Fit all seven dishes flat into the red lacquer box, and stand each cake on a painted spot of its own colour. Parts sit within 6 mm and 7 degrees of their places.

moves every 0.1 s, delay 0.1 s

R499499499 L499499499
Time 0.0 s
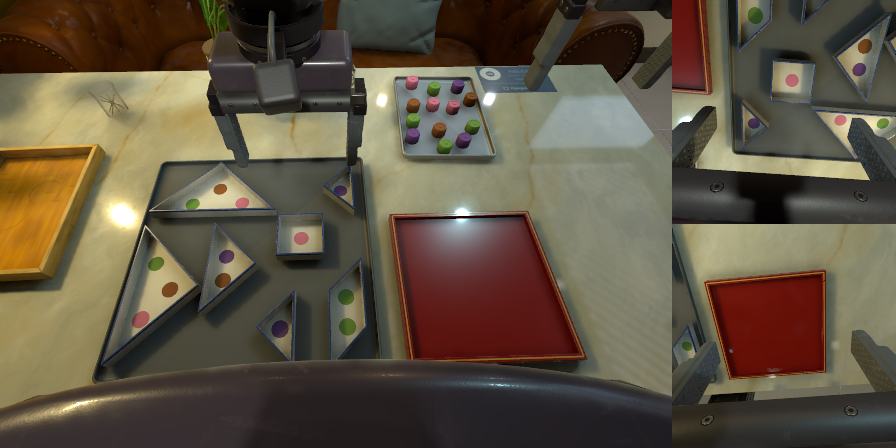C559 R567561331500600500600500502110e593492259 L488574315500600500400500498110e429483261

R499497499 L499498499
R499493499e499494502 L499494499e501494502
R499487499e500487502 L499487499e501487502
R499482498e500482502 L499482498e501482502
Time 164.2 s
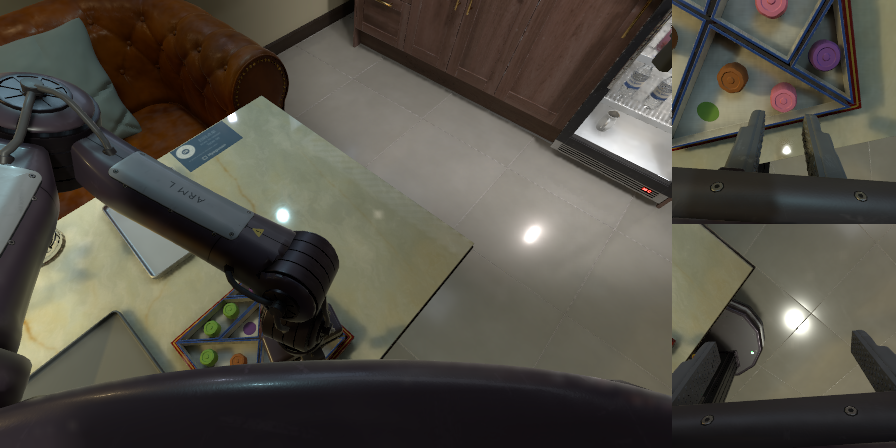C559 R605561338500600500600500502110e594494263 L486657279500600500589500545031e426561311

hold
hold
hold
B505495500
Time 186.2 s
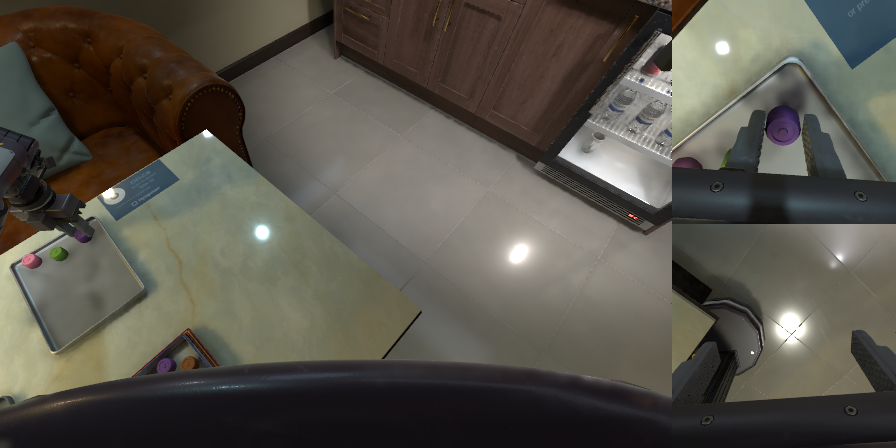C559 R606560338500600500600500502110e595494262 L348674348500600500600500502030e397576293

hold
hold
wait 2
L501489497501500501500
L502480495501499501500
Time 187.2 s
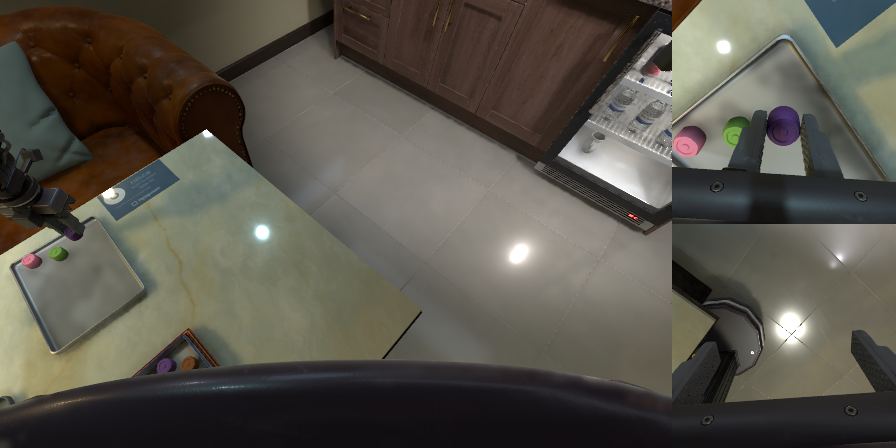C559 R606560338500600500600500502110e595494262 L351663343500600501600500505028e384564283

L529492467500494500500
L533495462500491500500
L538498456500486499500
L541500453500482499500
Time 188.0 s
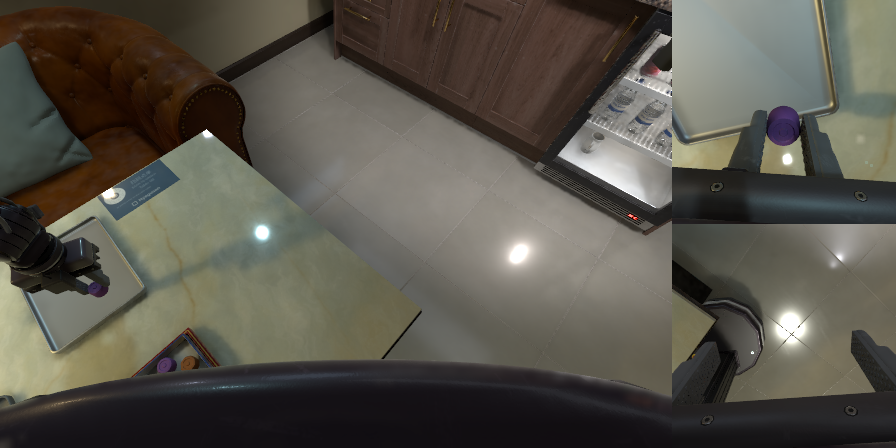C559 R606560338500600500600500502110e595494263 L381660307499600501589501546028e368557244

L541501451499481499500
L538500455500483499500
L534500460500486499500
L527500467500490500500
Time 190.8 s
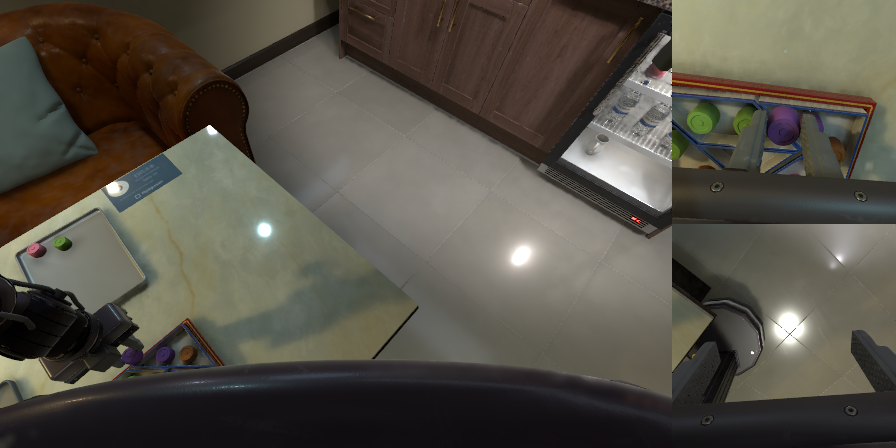C559 R606560339500600500600500502110e595494263 L405661278500600501567500574028e368550228

L501499499 B493493506
B493494506
B493494506
B493494506
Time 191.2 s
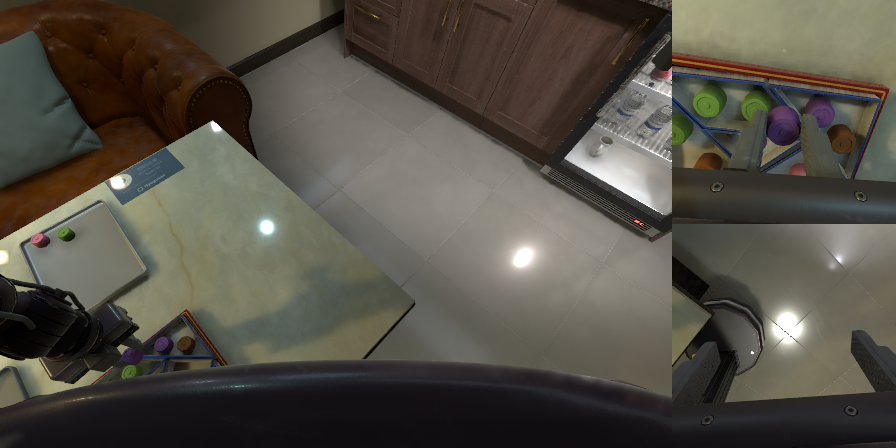C559 R606561339500600500600500502110e594494263 L405661278500600501567500574028e368550228

B494495505
B495496504
B496496504
B497497503
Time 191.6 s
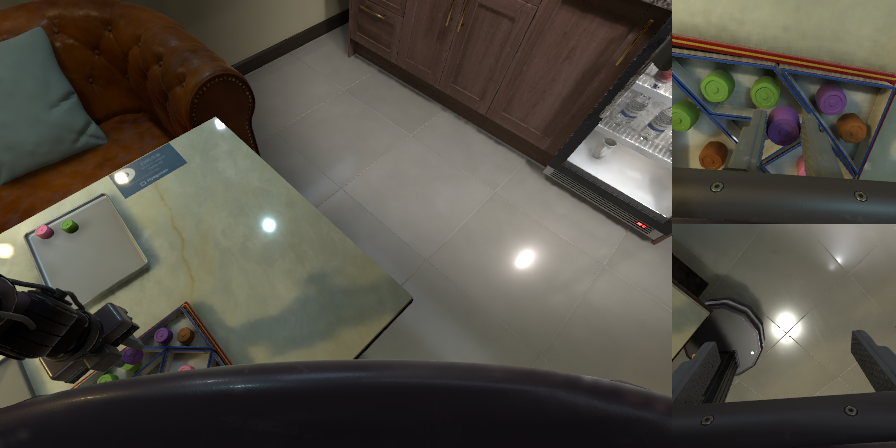C559 R606561339500600500600500502110e595494263 L405661278500600501567500574028e368550228

hold
B499499500
B499499501
B498498503
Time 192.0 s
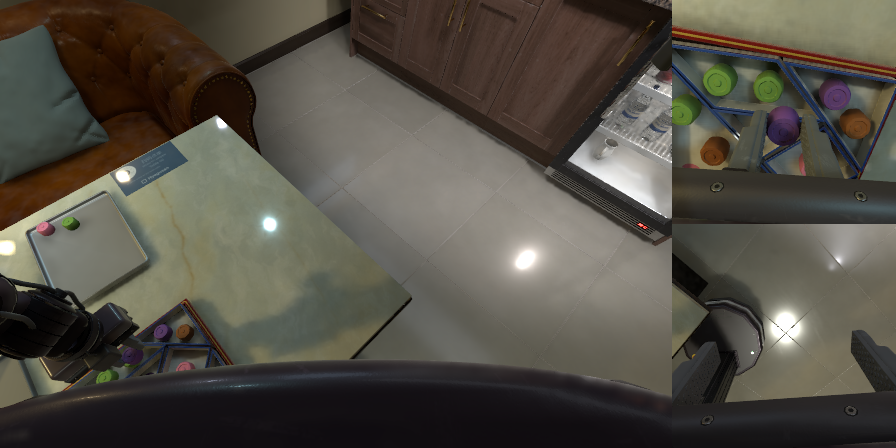C559 R606561339500600500600500502110e595494263 L405661278500600501567500574028e368550228

B496496504
B494494505
B493494506
B493494506
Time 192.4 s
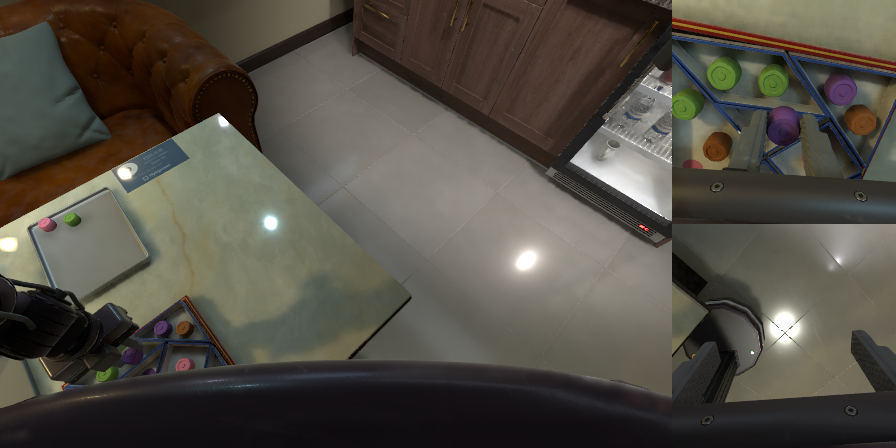C559 R606560338500600500600500502110e595494263 L406661278500600501567500574028e368550228

B494494505
B495495505
B496496504
hold
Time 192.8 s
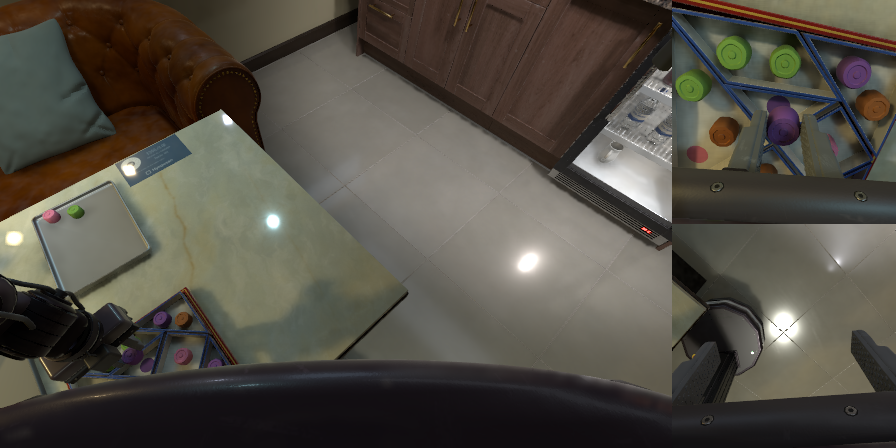C559 R606561339500600500600500502110e594494264 L405661278500600501567500574028e368550229

hold
hold
hold
hold
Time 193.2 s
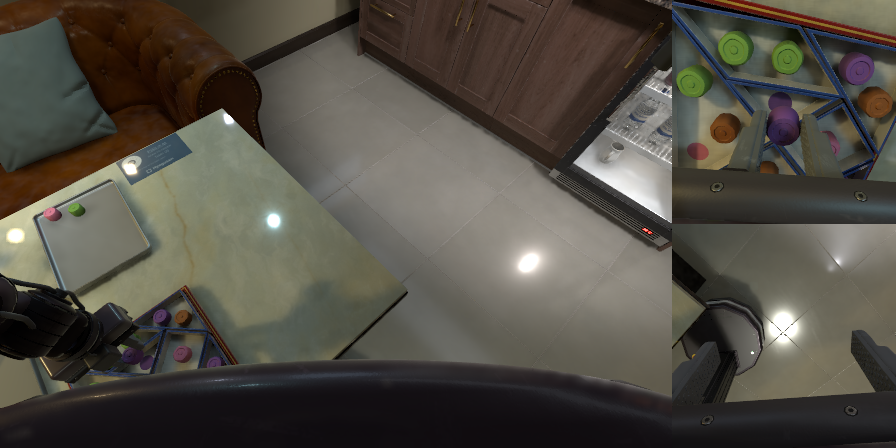C559 R606561339500600500600500502110e595494263 L405661278500600501567500574028e368550228

hold
L501508497
L501516496499499500500
L500520497
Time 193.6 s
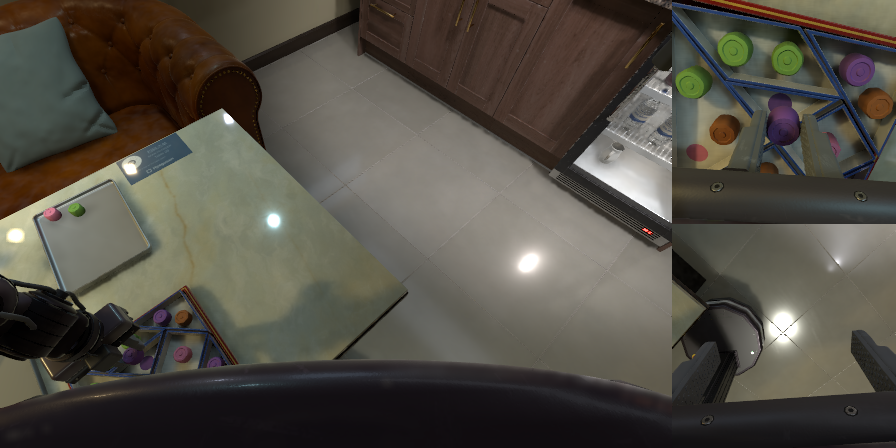C559 R606561339500600500600500502110e595494263 L405662278500600501567500574028e368550229

L500520498
L500516498
L500510499501500500503
L500505499
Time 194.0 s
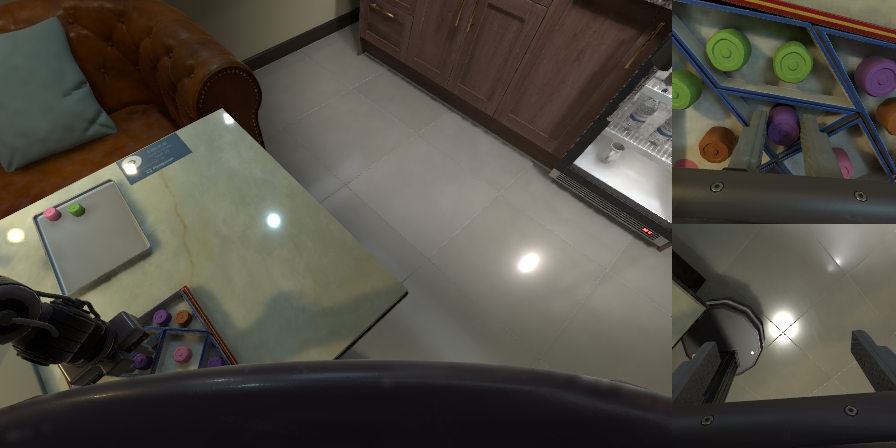C559 R606561339500600500600500502110e595494263 L406671277500600500566501575028e367553234

hold
hold
hold
hold
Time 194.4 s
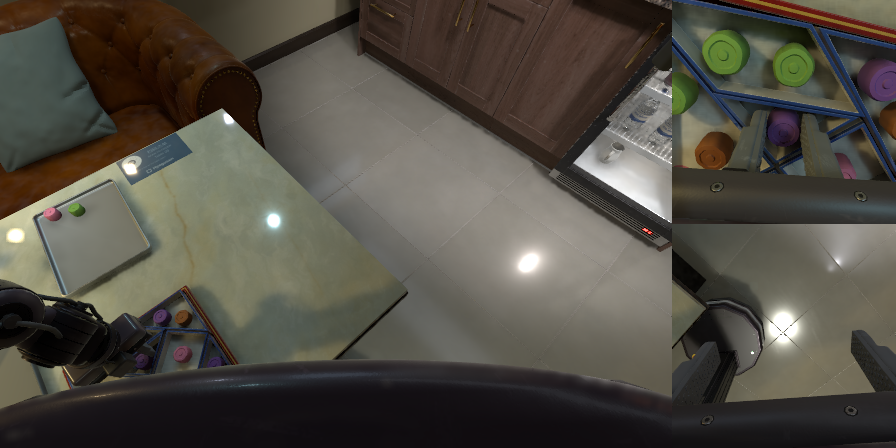C559 R606561339500600500600500502110e595494263 L405672277500600500566500575028e367554235

hold
hold
hold
L501491499
L499481500
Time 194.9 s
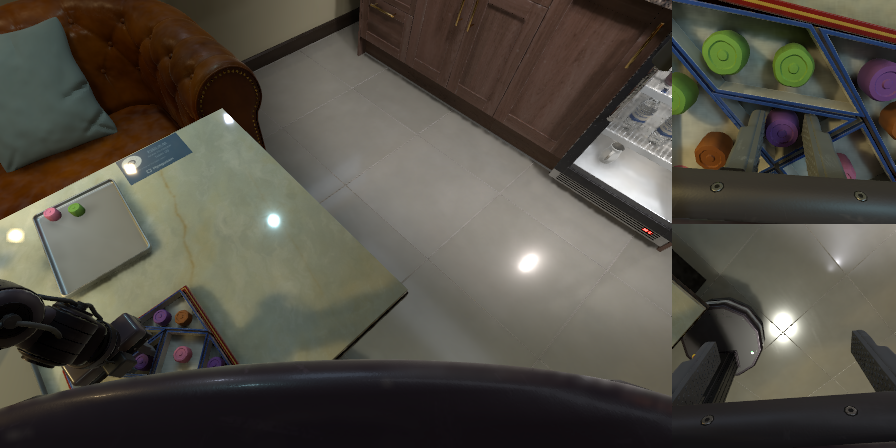C559 R606561339500600500600500502110e595494263 L405672277500600500566500575031e367554234

L489475506
L476474514500500500505
L462481524
L452490531500499500500
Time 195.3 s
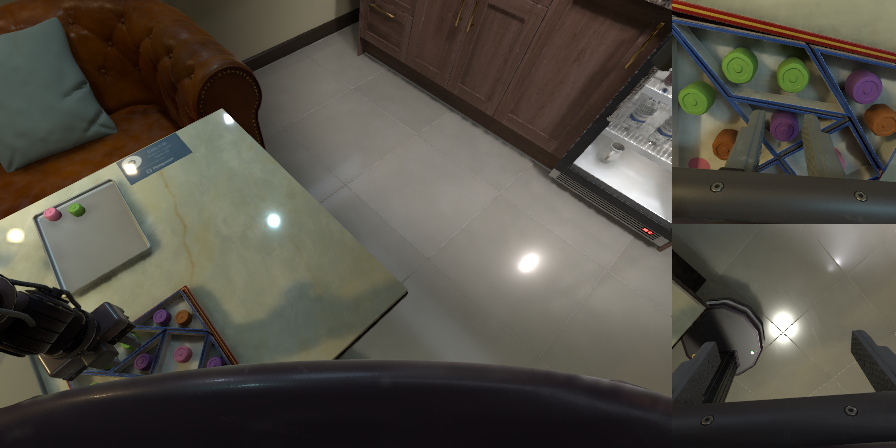C559 R606561339500600500600500502110e595494263 L400662281500600500566500575031e368550229

L447497534
L446499534500499500500
L446499533500499500500
L446499534
